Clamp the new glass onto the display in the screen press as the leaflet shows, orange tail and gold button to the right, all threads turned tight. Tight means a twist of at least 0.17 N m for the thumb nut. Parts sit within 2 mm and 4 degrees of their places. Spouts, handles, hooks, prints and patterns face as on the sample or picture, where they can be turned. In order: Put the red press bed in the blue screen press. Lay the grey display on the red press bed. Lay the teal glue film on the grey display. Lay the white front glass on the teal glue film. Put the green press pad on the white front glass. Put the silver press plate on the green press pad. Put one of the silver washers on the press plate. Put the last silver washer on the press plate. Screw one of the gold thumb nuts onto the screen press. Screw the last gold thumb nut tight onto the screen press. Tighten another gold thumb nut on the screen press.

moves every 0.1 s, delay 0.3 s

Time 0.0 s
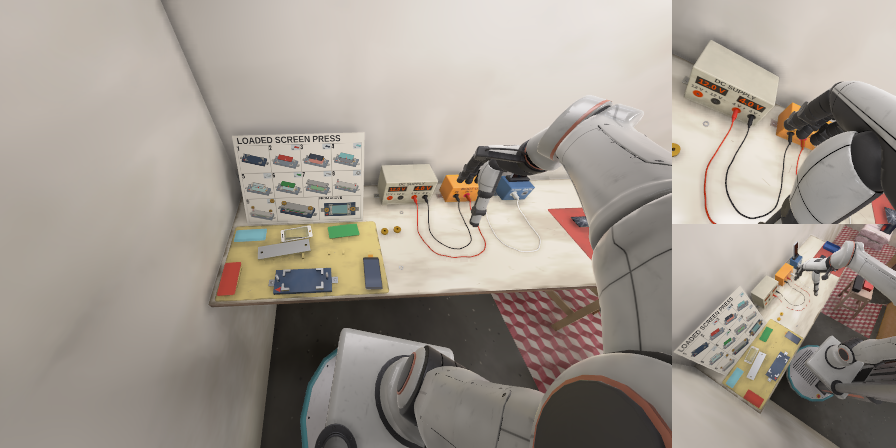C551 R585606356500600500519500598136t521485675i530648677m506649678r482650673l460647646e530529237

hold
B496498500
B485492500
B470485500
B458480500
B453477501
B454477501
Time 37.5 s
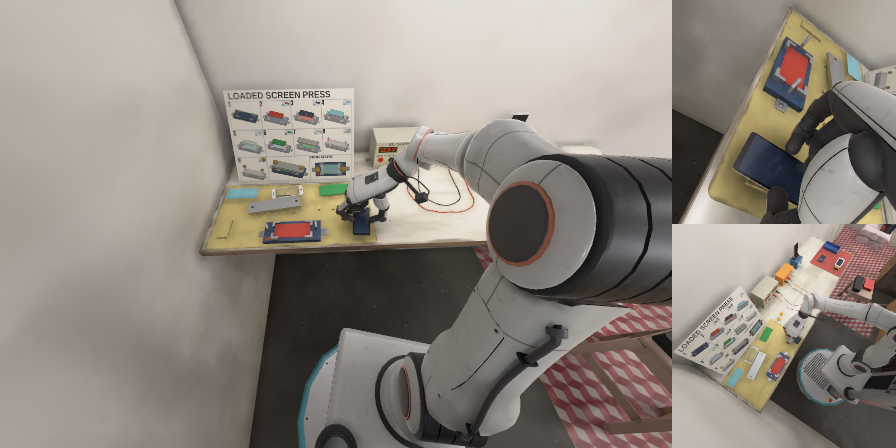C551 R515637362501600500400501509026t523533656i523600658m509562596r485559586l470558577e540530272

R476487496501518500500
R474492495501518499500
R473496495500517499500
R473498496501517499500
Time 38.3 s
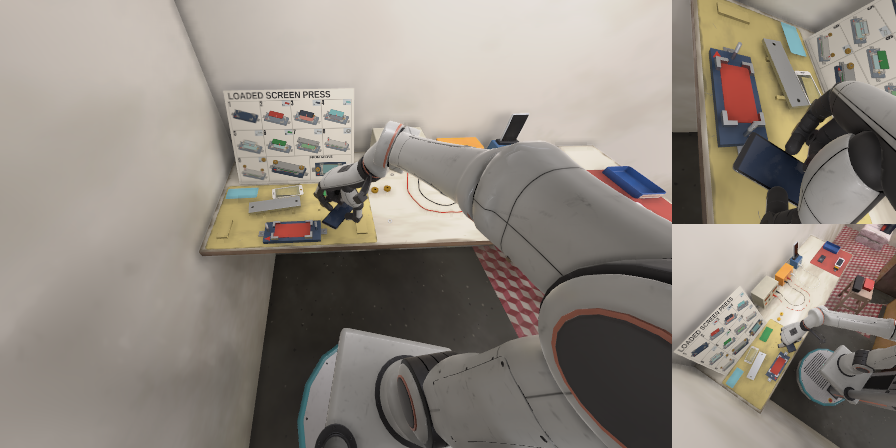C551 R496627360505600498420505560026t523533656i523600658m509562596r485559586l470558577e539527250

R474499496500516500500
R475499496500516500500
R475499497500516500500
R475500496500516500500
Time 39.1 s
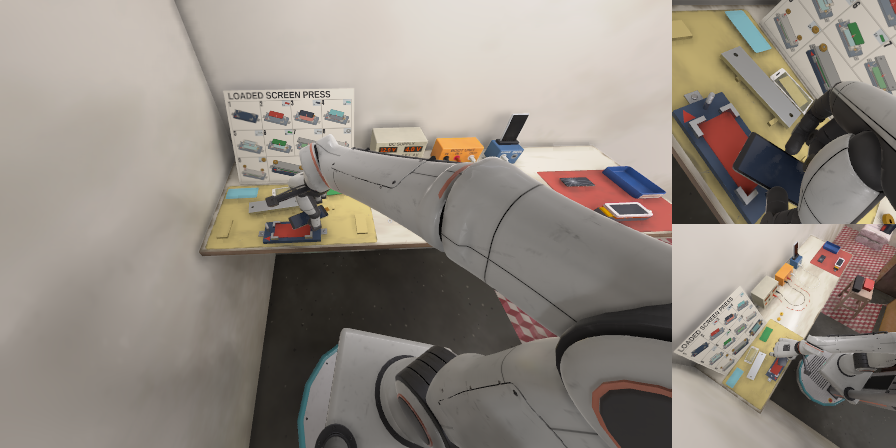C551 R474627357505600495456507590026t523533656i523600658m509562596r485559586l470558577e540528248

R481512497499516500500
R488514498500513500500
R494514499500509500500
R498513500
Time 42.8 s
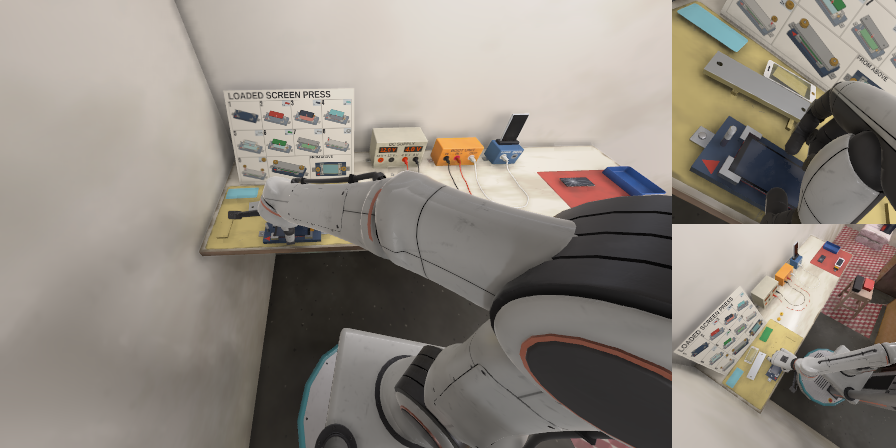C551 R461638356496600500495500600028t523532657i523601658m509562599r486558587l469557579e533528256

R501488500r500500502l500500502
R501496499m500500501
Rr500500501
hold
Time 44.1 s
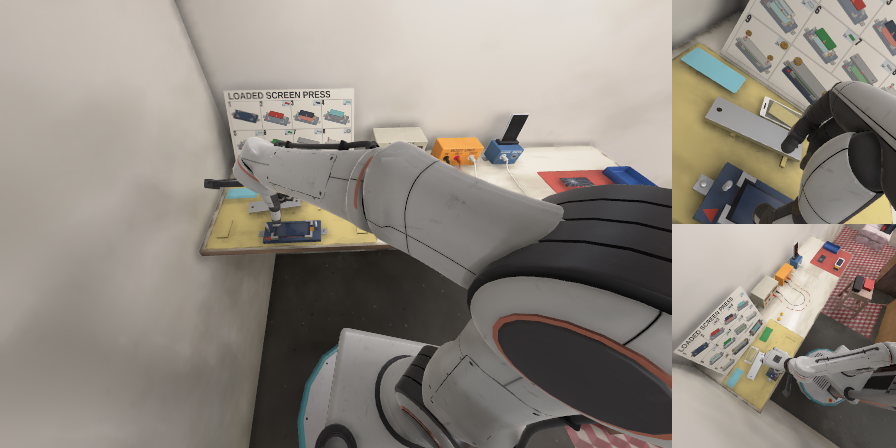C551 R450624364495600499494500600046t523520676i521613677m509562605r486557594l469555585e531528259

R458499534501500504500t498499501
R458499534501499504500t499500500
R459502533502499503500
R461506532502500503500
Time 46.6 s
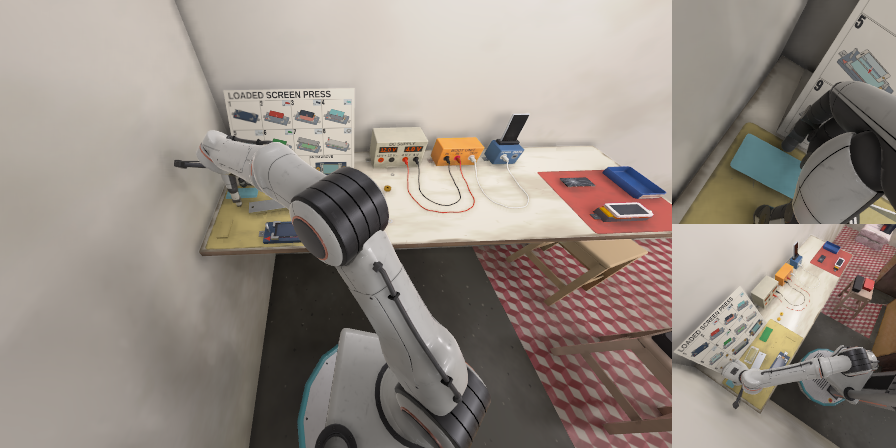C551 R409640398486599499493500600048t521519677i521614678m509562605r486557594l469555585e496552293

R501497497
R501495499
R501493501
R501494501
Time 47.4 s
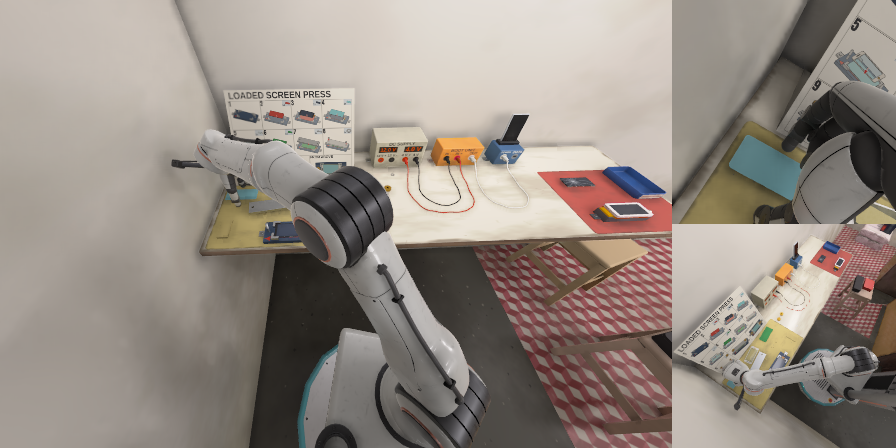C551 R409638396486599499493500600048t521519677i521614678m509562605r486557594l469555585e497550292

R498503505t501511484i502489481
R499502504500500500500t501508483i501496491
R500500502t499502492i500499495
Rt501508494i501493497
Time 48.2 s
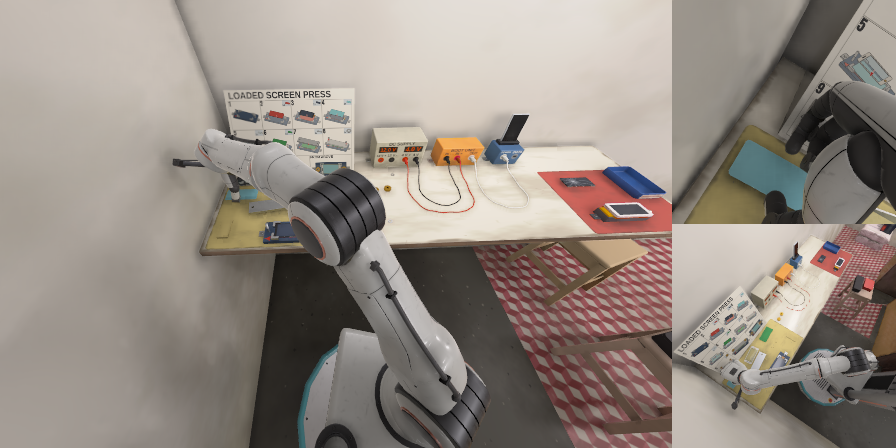C551 R408639399486599499493500600030t522530660i523601658m509562605r486557594l469555585e495553294

hold
hold
R500502500500501502500
R500506502500503504500
R501508502
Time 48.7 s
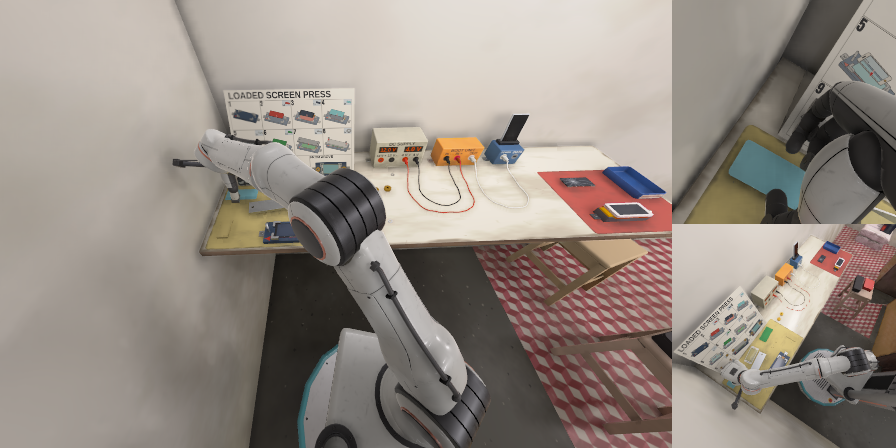C551 R408639399486599499493500600029t523531657i523602658m509562605r486557594l469555585e495553294

R501507500
R501505499
R501505499
R501503499
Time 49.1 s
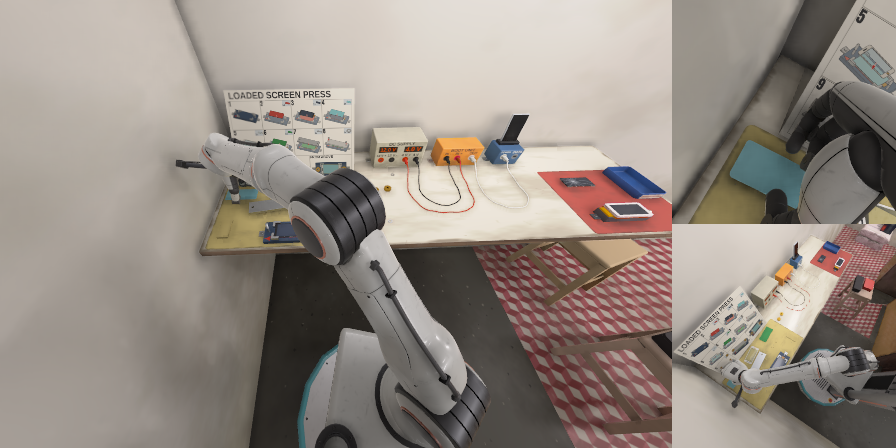C551 R408641399483599499495500600029t523531657i523602658m509562605r486557594l469555585e495553295

hold
hold
hold
Rt501505498i501495498
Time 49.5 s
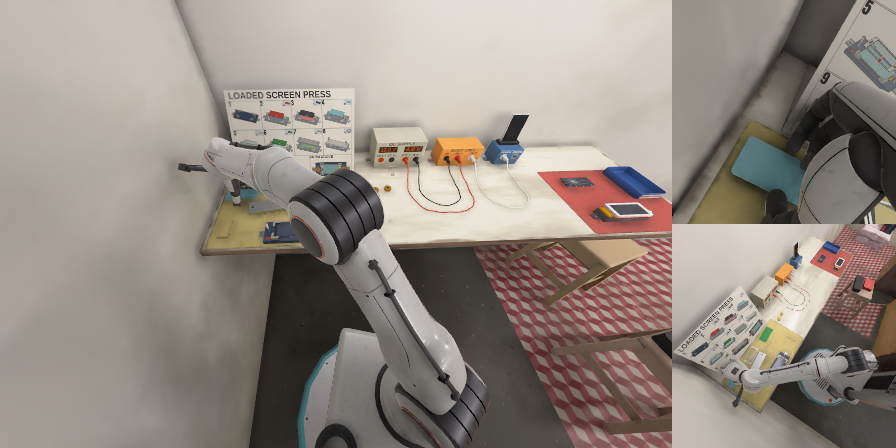C551 R408644399483599499496500600029t523531657i523602658m509562605r486557594l469555585e495553295

Rt500502499i500498499m500500499r500500499l501500499
R501499500t500501498i500499498m500501500r500500501l501500500
Rt499498500i500498499
Rt500501500i501496498m500500498r500500498l500501499
Rt500503499i501494499m500499495r500500496l501500496
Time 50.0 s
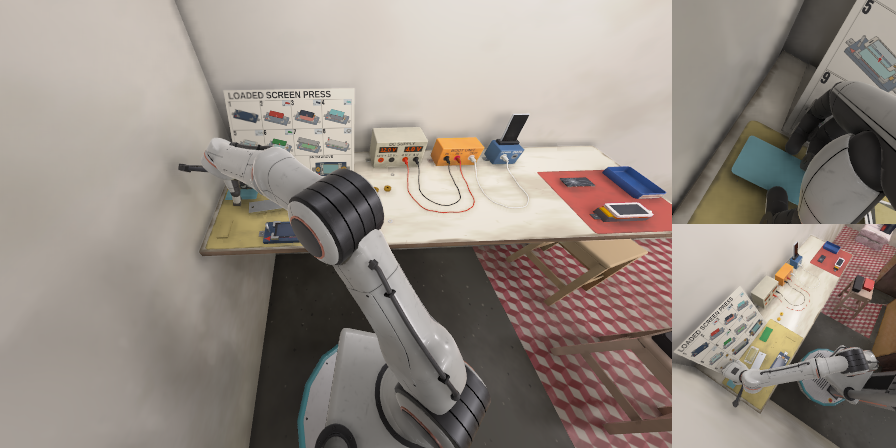C551 R408644399483599500496500600025t524534655i523599657m509562605r486557593l470555584e495553295

Rt501504498i501495499r500500496l501501496
Rt501504498m500500495r500500496l501501496
R500499500i500498500m500500496r500500496l500501496
Rt500501501m500500496r500500496
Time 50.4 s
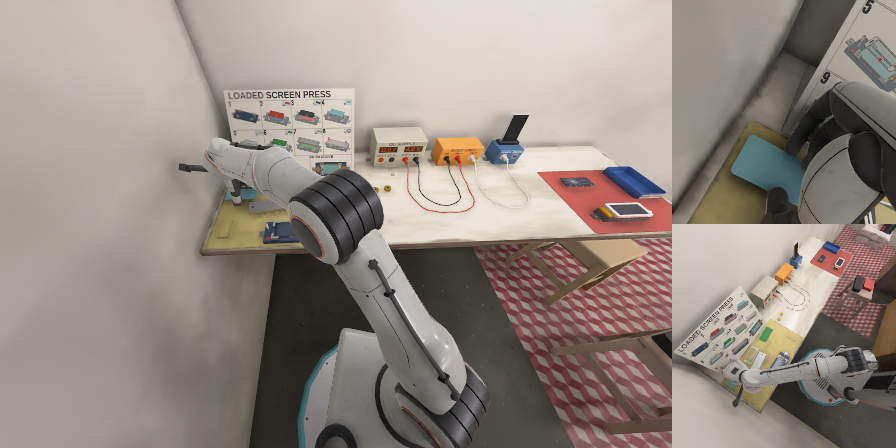C551 R408644400483599500496500600025t523533655i524597656m509562603r486557592l470556583e495554295

Rm500501497r500501497
R501498499i500499501m500501500r499502500l500500501
Rt500501500m500500502r499501502
Rm500499504r500500503l500500503
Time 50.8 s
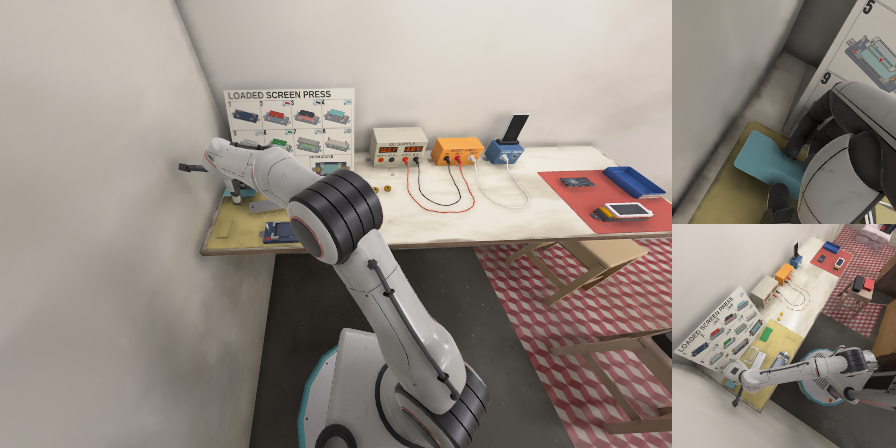C551 R408644400483599499495500600019t524537654i524593655m509562597r486557587l470557578e495554295

R501498499m500499504r500500503
R501494499m500500503l501499502
R501489499m500500502r500500502l501499502
R502479498500500499500m500500502
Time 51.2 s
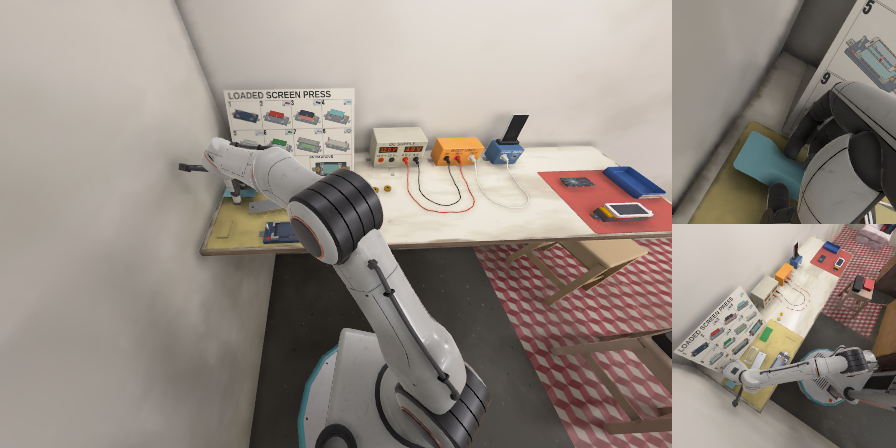C551 R408644400483599500496500600019t524537655i524593656m509562598r486558588l469557579e495554295

R505471496r500500502
R514466488500500498500l500500501
R525468479500500497500
R533478471500499496500m500500501
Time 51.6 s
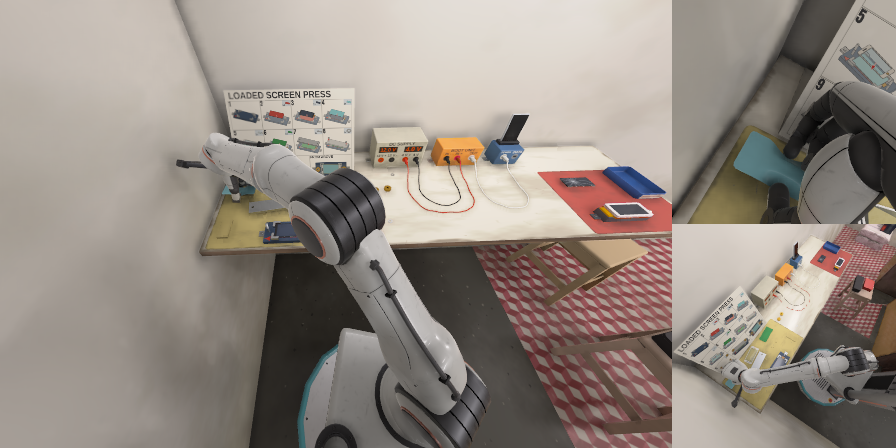C551 R408641400483599500496500600019t524537655i524593656m509561601r486558590l470556582e496553294

R538490467500499496500
R540498466500500496500
R541499466499500496500
R541500466499500496500
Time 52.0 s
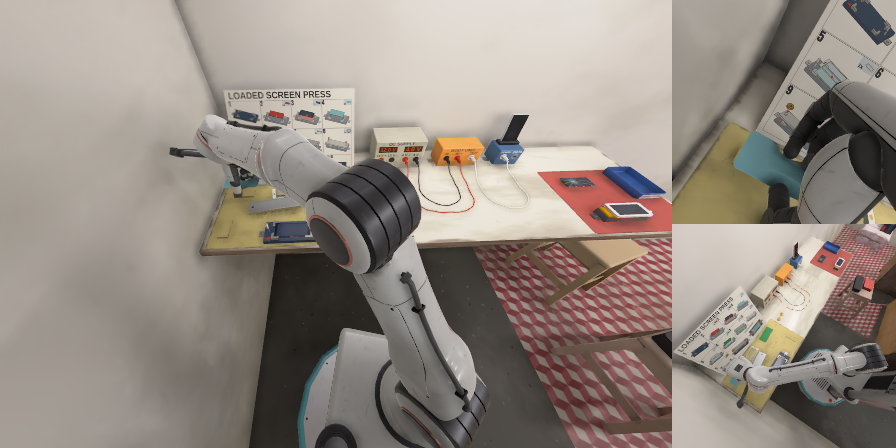C551 R418627392487599500495499600018t524537655i524593656m509561602r486558592l469556583e504543286

R541500466499500496500
R541500466499499496500
R541501466499499495500
R539505468499500495500
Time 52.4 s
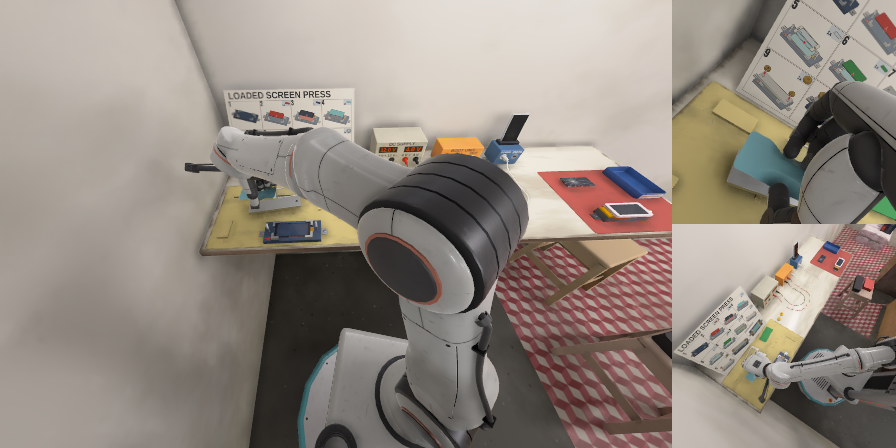C551 R435627377491600501495499600018t524537655i524593656m509561603r486558592l469556583e517533273

R536510470499500496500
R527518478499500497500
R516523487499500497500
R507522494
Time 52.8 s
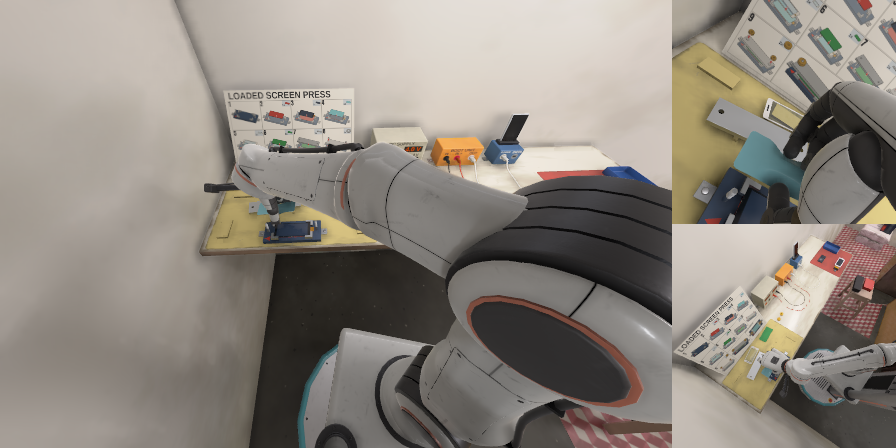C551 R453628363496600501494498600018t524537655i524593656m509561603r486558592l469556583e530528260

R502515498
R501507499
hold
hold
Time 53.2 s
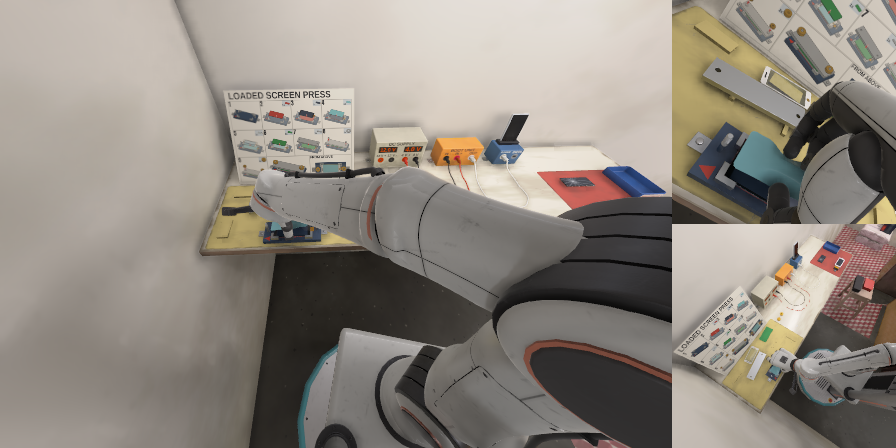C551 R461636356499600501494499600018t524537655i524593656m509561603r486558592l469556583e533528256

R501502500
R501505500
R501506500
R501504499
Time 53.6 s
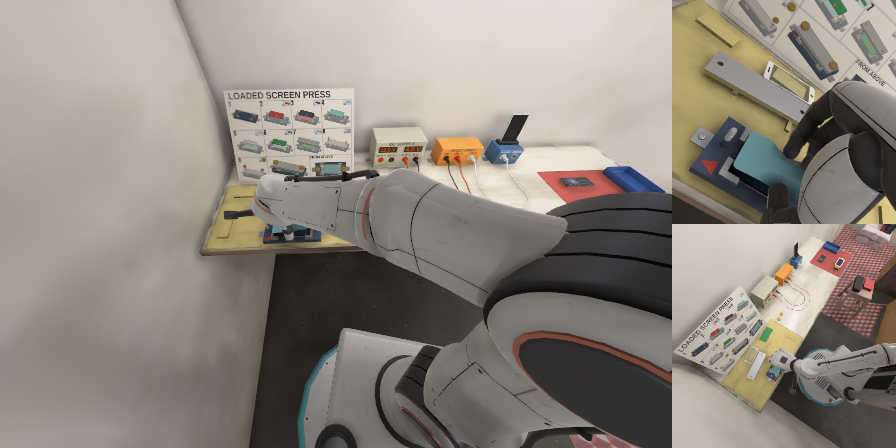C551 R461638356500600500494500600018t524537655i524593656m509561603r486558592l469556583e532528257

R501502499
hold
hold
hold
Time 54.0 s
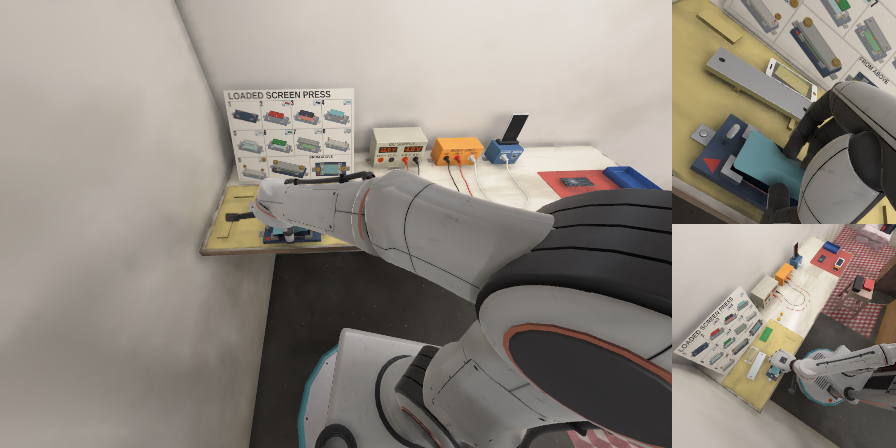C551 R461640356500600500494500600018t524537655i524593656m509561603r486558592l469556583e532528258

R500500500
Rt500499500i500501500
R501500499t500498500i500502500
R501499499t500497500i500503500
Rt500497500i500503500
R501498501499500500500t499494502i499507500
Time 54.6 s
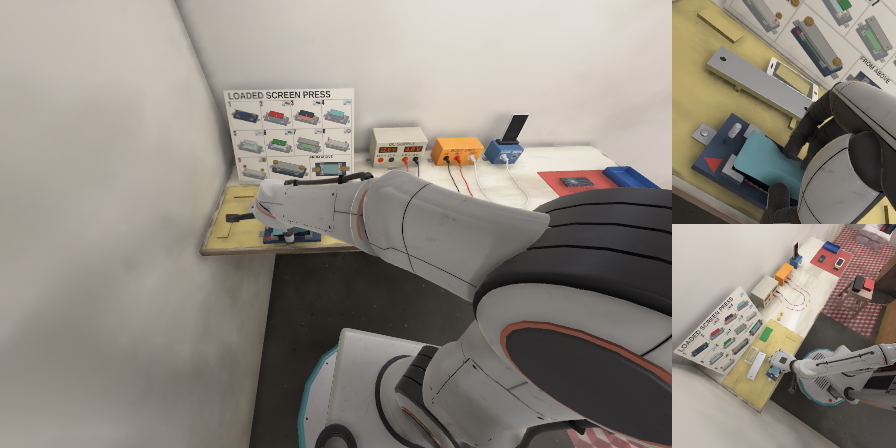C551 R460641356500600500494500600019t524537655i524593656m509561603r486558592l469556583e531528258

R501498502497500500500t495494504i498508502m500500501r500500501l500500501
R501498503t499496504i498508502m500500502r500499502
R501499503498500499500t500500501i499502502l501500501
R501499502t502502499l501500501
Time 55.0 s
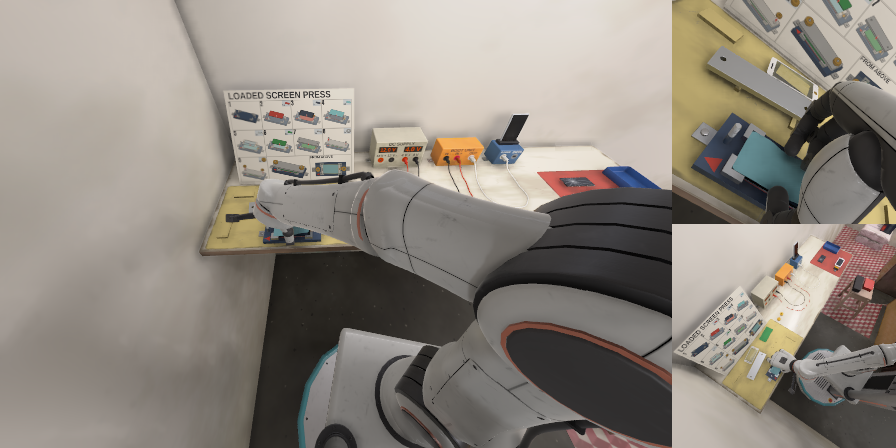C551 R461641356500600500494500600025t523533655i524598657m509561603r486558592l469556583e531528258

R500498501500500500500i500498500
R500495500
R501490499
R501483499
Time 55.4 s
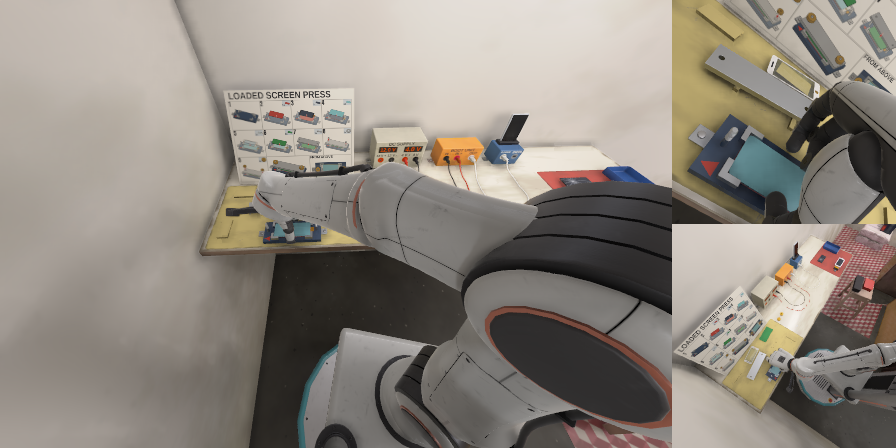C551 R461641357501600496494504600031t522530658i523604659m509561605r486557593l470556584e530528259

R501477500
R501477500
R501480499
R501487499
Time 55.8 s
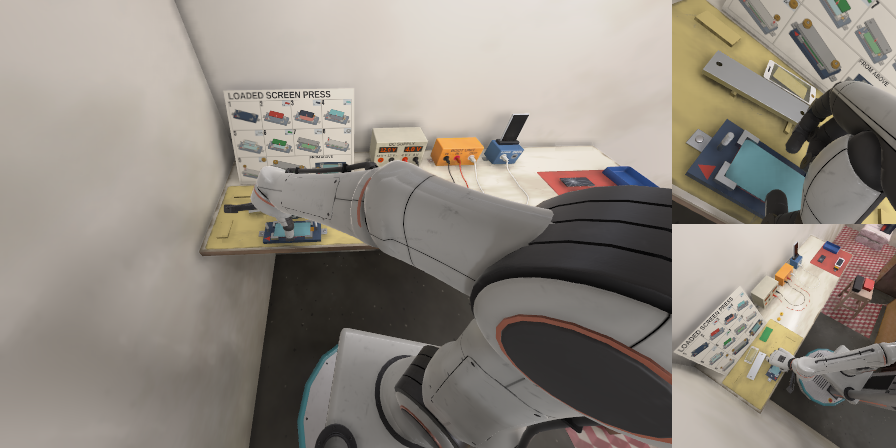C551 R461638357501600497494503600030t523531657i523603659m509561605r486557594l470556584e532528258

hold
hold
hold
hold
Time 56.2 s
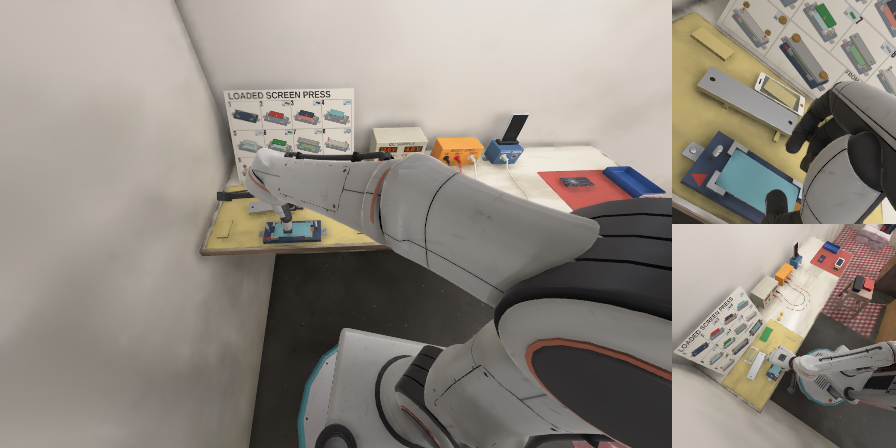C551 R461628358501600497494503600030t523531657i523603659m509561605r486557594l470556584e534528256

R495497505
R488496511500499500500
R480497518500498500500
R473498523501496501500
R468499528502495501500
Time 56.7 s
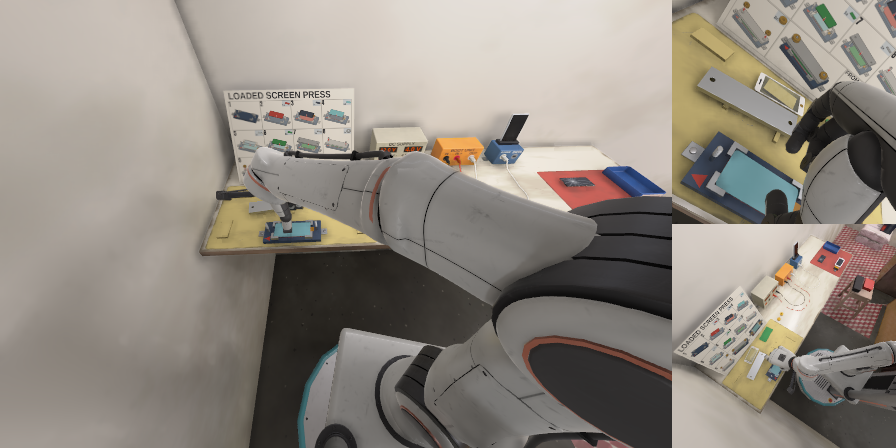C551 R460628358501600497494503600030t523531657i523603659m509561605r486557594l470556584e533528257

R465500530502495501500
R465504530502496501500
R467509529502496501500
R476517522502496501500
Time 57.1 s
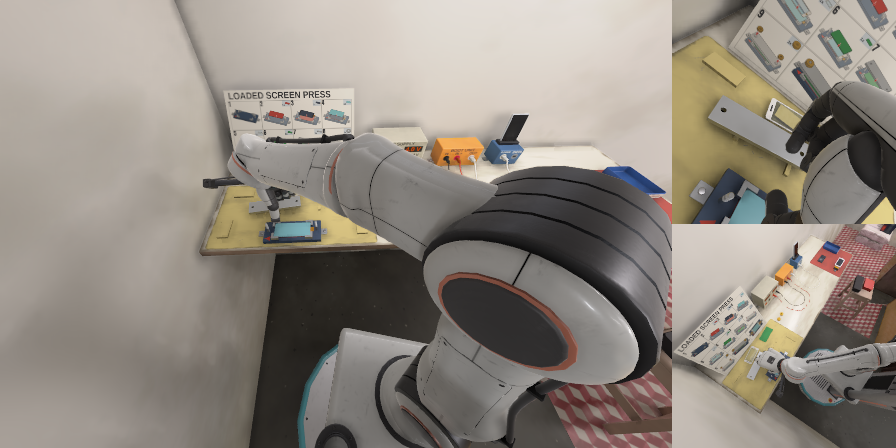C551 R448627369501600497489503599030t523531657i523603659m509561605r486557594l470556584e524530266

R486522513502497501500
R494520506502498502500
R499515501
R502508499
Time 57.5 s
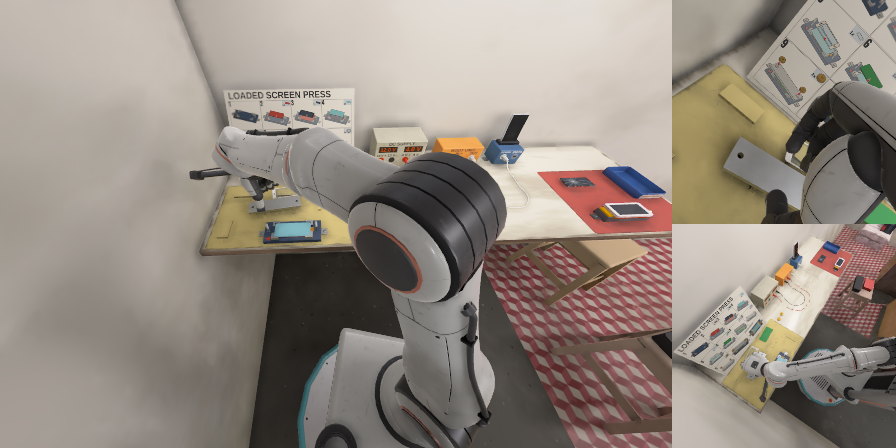C551 R434632380502600498482502598030t523531657i523603659m509561605r486557594l470556584e512536278

hold
hold
R500501501
R499504502
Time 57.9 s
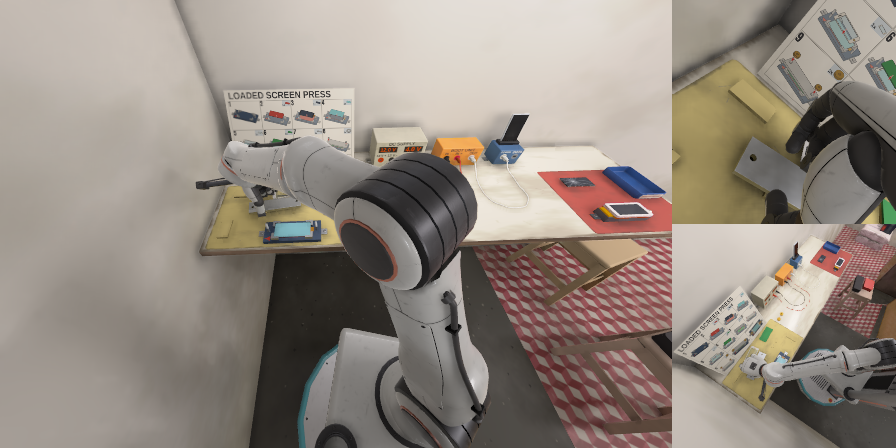C551 R432639382500600500481500598030t523531657i523603659m509561605r486557594l470556584e510538280

R499506501
R500507500
R501507499
R501506499
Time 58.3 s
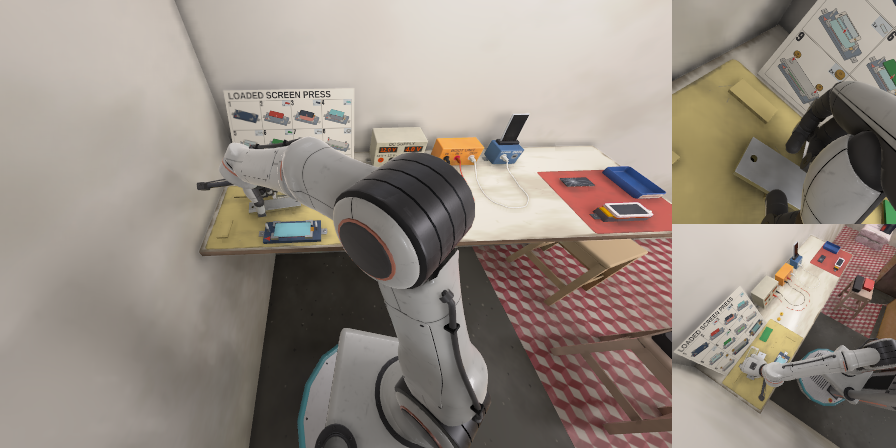C551 R432640383500600500481500598030t523531657i523603659m509561605r486557594l470556584e510538281

R501503499
hold
hold
hold
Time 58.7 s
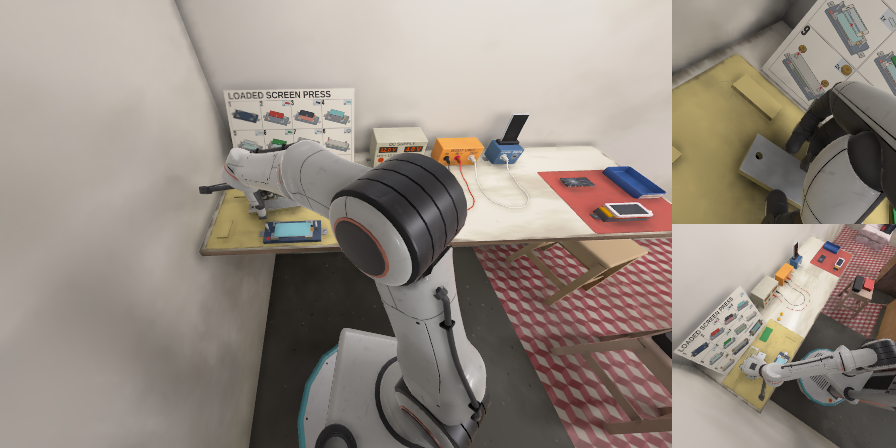C551 R432643383500600500481500598030t523531657i523603659m509561605r486557594l470556584e509539282

Rt501504497i501495497
hold
Rt500500501i501496498
R500499500500502500500t500501501i500500501
R499499500500506500500t500505500i500496499m500501497r500501497l500500498
R498499499500509500500t501511498i501493498m500500495r500500496l501500496
